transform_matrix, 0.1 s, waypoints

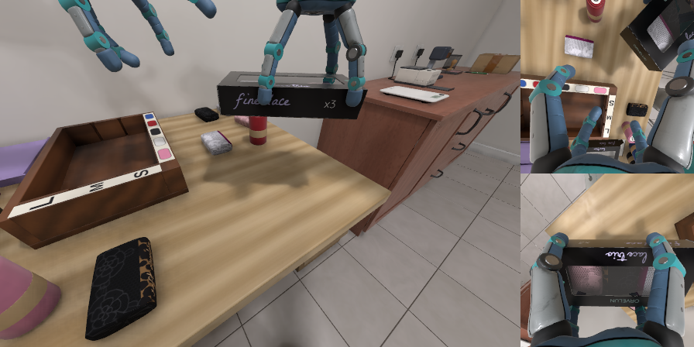R 431 -46 161, 1 0 -100, 71 70 1, 126, tips 0 -72 122, 72 0 122, 0 72 122, -72 0 122. L 430 163 200, 3 -26 -97, -1 -97 26, 106, tips 0 98 106, 63 0 123, 0 -21 123, -63 0 123. Base. Camera 163 3 215, 78 3 -62, 4 -100 0
right matrix: -0.704 0.711 0.013 0.431 0.711 0.704 0.004 -0.046 -0.006 0.012 -1.000 0.161; gripper: 0.126; thumb: 0.000 -0.072 0.122; index: 0.072 0.000 0.122; middle: 0.000 0.072 0.122; ring: -0.072 0.000 0.122
left matrix: 0.999 -0.013 0.030 0.430 -0.004 -0.966 -0.260 0.163 0.032 0.260 -0.965 0.200; gripper: 0.106; thumb: 0.000 0.098 0.106; index: 0.063 0.000 0.123; middle: 0.000 -0.021 0.123; ring: -0.063 0.000 0.123
base: 0.000 0.000 0.000

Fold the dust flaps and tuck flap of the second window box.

right matrix: -0.703 0.711 0.012 0.432 0.711 0.703 0.004 -0.045 -0.006 0.012 -1.000 0.161; gripper: 0.117; thumb: -0.001 -0.056 0.126; index: 0.054 -0.003 0.127; middle: -0.003 0.051 0.127; ring: -0.054 -0.003 0.127
left matrix: 1.000 -0.013 0.029 0.429 -0.005 -0.965 -0.260 0.164 0.031 0.260 -0.965 0.200; index: 0.062 0.000 0.123; ring: -0.061 0.000 0.124
base: -0.005 -0.009 0.185
